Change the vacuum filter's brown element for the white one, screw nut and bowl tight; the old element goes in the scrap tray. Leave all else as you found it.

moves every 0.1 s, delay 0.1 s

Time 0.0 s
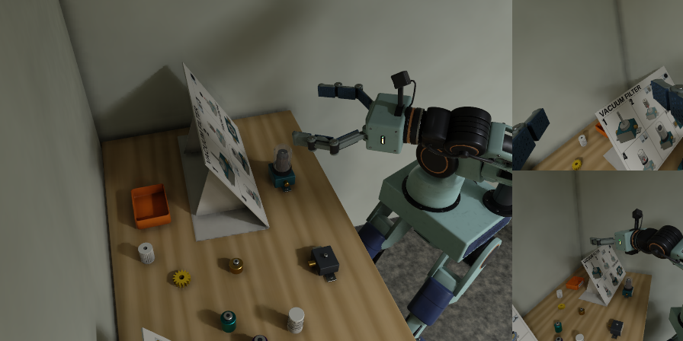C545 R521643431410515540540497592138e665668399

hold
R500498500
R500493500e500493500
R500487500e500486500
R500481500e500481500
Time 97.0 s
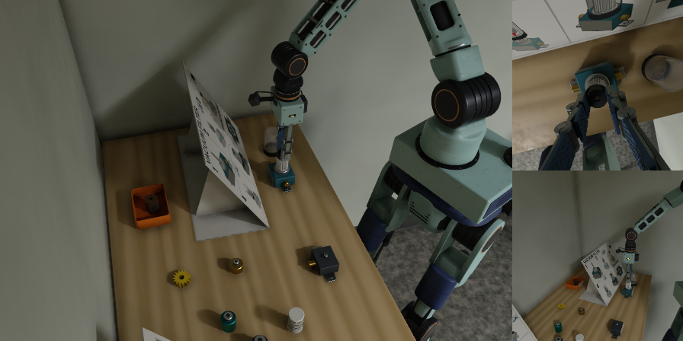C545 R519725497500600500478500598026e581599522

R500500500500526500500
R500500500500539500500e497492488
R500500500500548500500
R500500501500551500500
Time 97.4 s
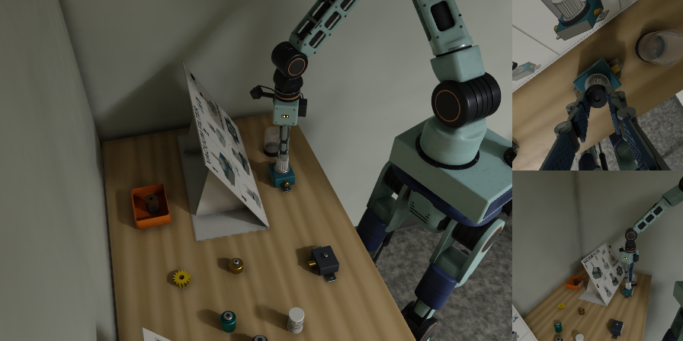C545 R519725496500600500523500597026e580596518

R500500501500552500500
R500500501500552500500
R500500501500552500500
R501500501500552499500
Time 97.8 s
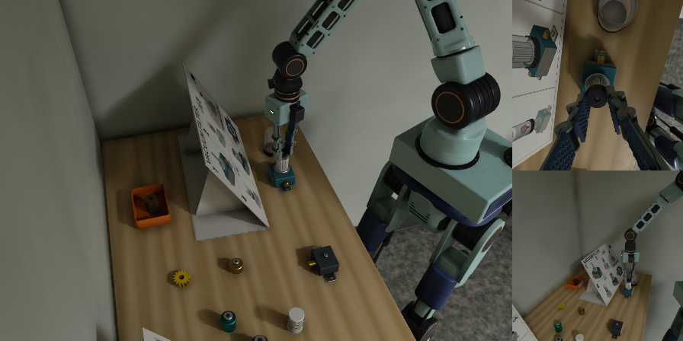C545 R519725496500600499585500553026e578591509

R501500502501552499500
R501500502501551499500
R501500502501552500500e496495485
R502500502501552500500
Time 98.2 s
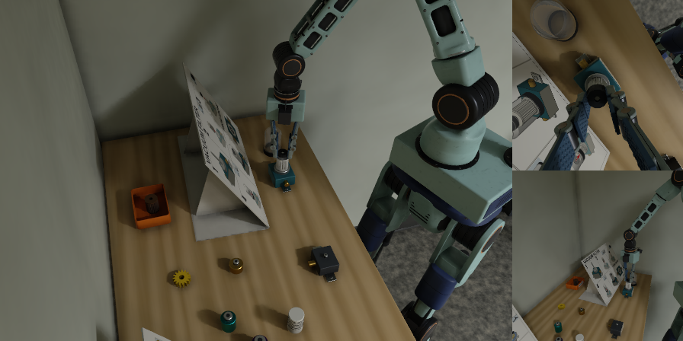C545 R518725496500600499598500478026e575588501

R502500502500552499500
R502500502500552499500
R502500501501552499500
R503500501501552500500
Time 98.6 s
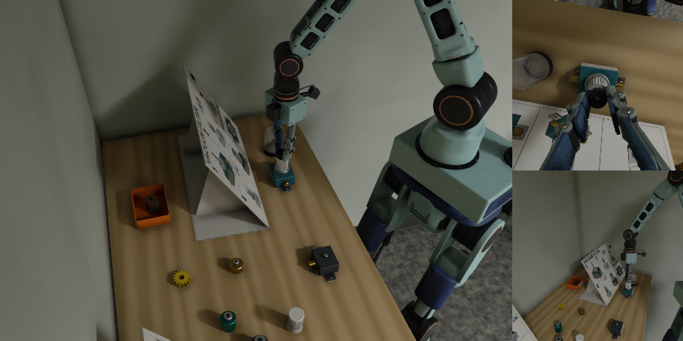C545 R518725496500600499553499415025e573587495

R502500501501551500500
R502500501501552499500
R502500501501552499500
R502500500500551500500
